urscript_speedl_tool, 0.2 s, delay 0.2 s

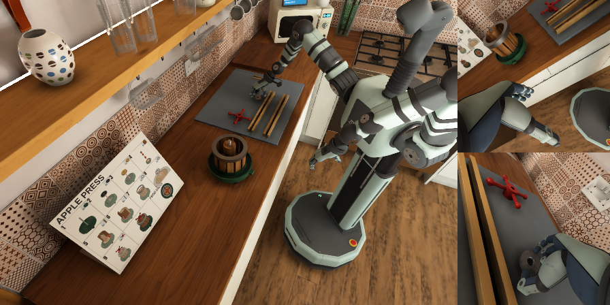R 162 912 1235, -3 100 -7, -99 -4 -9, 23, tips 13 15 91, 15 62 92, 6 38 54, -9 35 48. L 375 781 636, 39 92 8, 91 -37 -17, 81, tips 13 10 103, 18 -89 104, 3 -89 105, -11 -90 102. Base. Camera 941, -1 75 66, 100 1 0

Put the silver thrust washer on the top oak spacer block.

speedl(in_tool([0.188, 0.090, -0.061, 0.01, 0.02, -0.22]), a=5) # right
rq_move(232) # right
set_thumb([0.000, 0.000, 0.000]) # right
set_index([0.000, 0.000, 0.000]) # right
set_middle([0.000, 0.000, 0.000]) # right
set_ring([0.000, 0.000, 0.000]) # right
speedl(in_tool([-0.002, 0.000, 0.000, 0.00, 0.00, 0.00]), a=5) # left
rq_move(0) # left
set_thumb([0.000, 0.000, 0.000]) # left
set_index([0.000, 0.000, 0.000]) # left
set_middle([0.000, 0.000, 0.000]) # left
set_ring([0.000, 0.000, 0.000]) # left
set_base([0.000, 0.000, 0.00])
